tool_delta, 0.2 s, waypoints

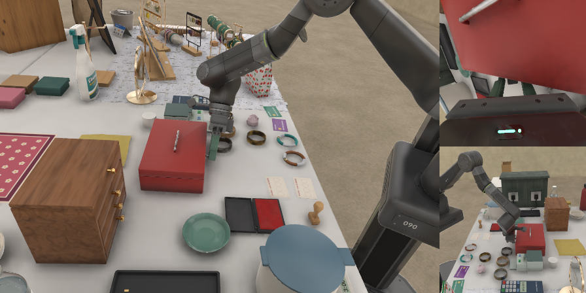R 23 551 706, -10 83 -55, -1 55 83, 34. Camera 1347, 5 59 81, 100 -8 0

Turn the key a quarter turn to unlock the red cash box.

R499500500507500501466
